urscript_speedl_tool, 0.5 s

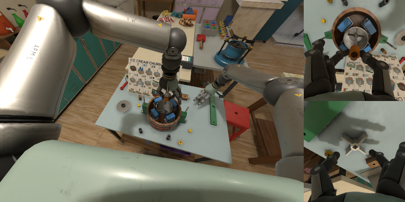R 421 674 506, -17 98 13, -72 -3 -69, 75, tips 0 -48 145, 23 103 129, 0 46 147, -23 99 132. L 84 466 344, 4 100 -3, -96 4 27, 20, tips 0 20 144, 23 -79 145, 0 -18 146, -23 -77 145. Base. Camera 736, 0 83 56, 100 0 0

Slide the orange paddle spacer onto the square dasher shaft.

speedl(in_tool([-0.004, 0.004, 0.000, 0.00, 0.00, 0.00]), a=5) # right
rq_move(101) # right
set_thumb([0.000, 0.000, 0.000]) # right
set_index([0.000, 0.000, 0.000]) # right
set_middle([0.000, 0.000, 0.000]) # right
set_ring([0.000, 0.000, 0.000]) # right
speedl(in_tool([-0.002, 0.004, 0.001, 0.00, 0.00, 0.00]), a=5) # left
rq_move(243) # left
set_thumb([0.000, 0.000, 0.000]) # left
set_index([0.000, 0.000, 0.000]) # left
set_middle([0.000, 0.000, 0.000]) # left
set_ring([0.000, 0.000, 0.000]) # left
set_base([0.000, 0.000, 0.000])
